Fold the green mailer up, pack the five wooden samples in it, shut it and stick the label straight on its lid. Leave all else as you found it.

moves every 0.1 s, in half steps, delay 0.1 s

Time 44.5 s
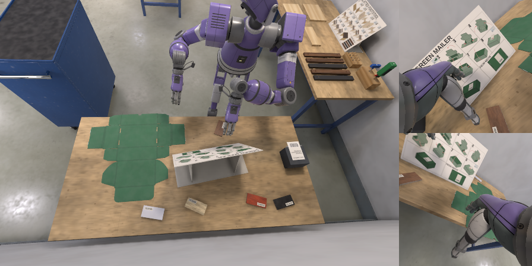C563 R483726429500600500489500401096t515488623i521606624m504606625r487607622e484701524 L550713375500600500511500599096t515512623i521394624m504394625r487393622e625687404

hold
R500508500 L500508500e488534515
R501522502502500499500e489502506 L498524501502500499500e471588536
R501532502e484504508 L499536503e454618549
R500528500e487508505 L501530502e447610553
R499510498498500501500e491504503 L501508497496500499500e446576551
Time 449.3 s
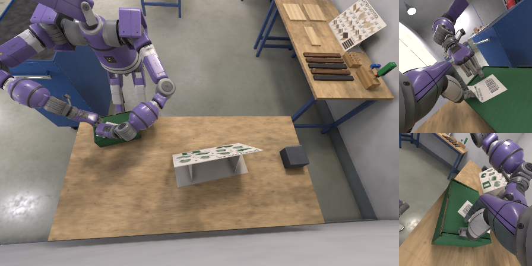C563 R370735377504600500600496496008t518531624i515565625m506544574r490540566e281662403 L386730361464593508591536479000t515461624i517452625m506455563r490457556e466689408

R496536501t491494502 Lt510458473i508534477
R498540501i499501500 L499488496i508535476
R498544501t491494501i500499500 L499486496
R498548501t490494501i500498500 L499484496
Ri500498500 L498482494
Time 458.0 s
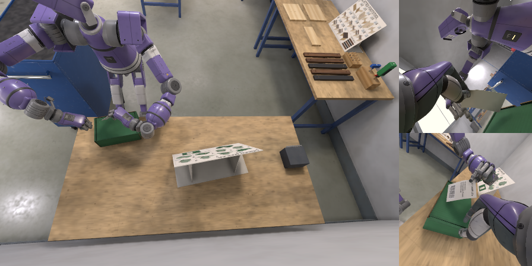C563 R363724367506600500600494503009t515530624i515564625m506544574r490540566e278660405 L396711379412545516536584461000t515458623i517450625m506455563r490457556e471705426

R520504533 L503532490e481520507
R518504532500502500500 L507530483
R517504530 L506528481502500499500
R515500524500502500500 L507526483
R511502517 L507526485
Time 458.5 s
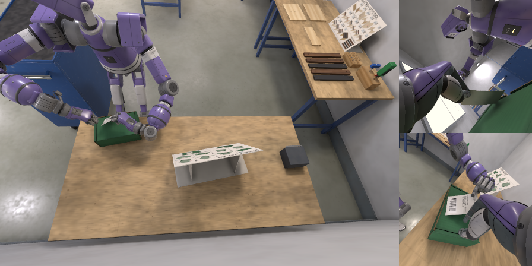C563 R368725376505600500600495501009t515530624i515564625m506544574r490540566e278658405 L396720377410541513535587465000t515458623i517450625m506455563r490457556e467711428

L507526485
R501502502 L504524488
L503518490
L504512492
hold
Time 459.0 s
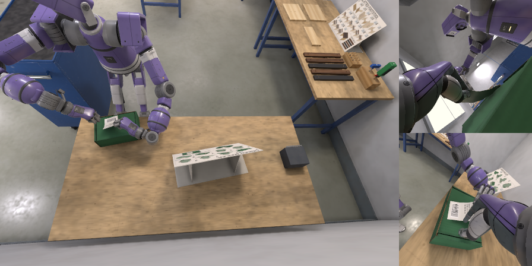C563 R370725378505600500600495500009t515530624i515564625m506544574r490540566e279658405 L398726374410541513535587465000t515458623i517450625m506455563r490457556e463711424

L500504500
L500502500
hold
hold
hold
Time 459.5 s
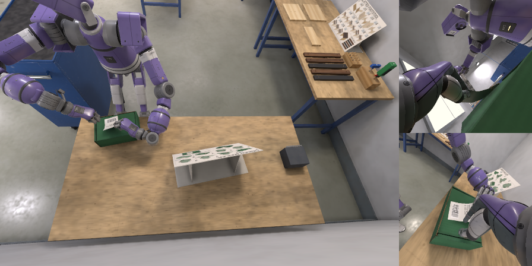C563 R370725378505600500600495500009t515530624i515564625m506544574r490540566e279658405 L398727373410542513535587465000t515458623i517450625m506455563r490457556e462711423

R510502505 L502500499500502500500
R522504513e513492489 L503500497500504500500
R535506521e525490480 L502500493500506500500
R545508524 L502500493500508500500
R547510525 L502504495500506500500
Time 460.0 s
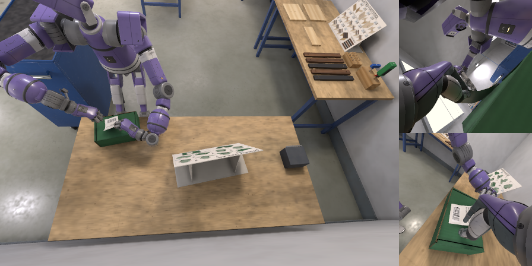C563 R374726381505600500600495500009t515530624i515564625m506544574r490540566e281657402 L399727372410542516534587464000t515458623i517450625m506455563r490457556e460710421

R545510524 L502504495
R537512519 L501504496
R528516513 L501504496
R520518508 L499506498
R512518504e514502491 L499504498
